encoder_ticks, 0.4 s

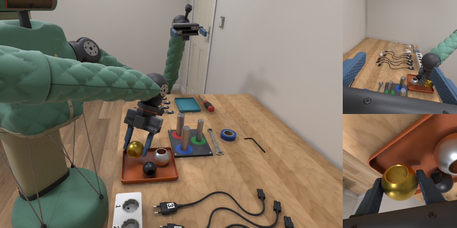R joints 111 26 -111 114 -78 97 -20, 642 -65 50, -5 -42 -90, 97 19 -14, 55. L joints 33 48 15 130 -86 66 -6, 615 342 363, 62 -78 -7, -78 -62 -7, 110. Torso joints 470. Camera 1006 -511 481, -42 78 -46, 87 49 5
3311,2344,784,3343,1164,3157,1817,55,2425,2591,2214,3528,1073,2802,1984,110,470

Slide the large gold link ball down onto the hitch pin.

3317,2396,844,3368,1127,3056,2004,45,2423,2591,2214,3528,1073,2802,1982,110,471
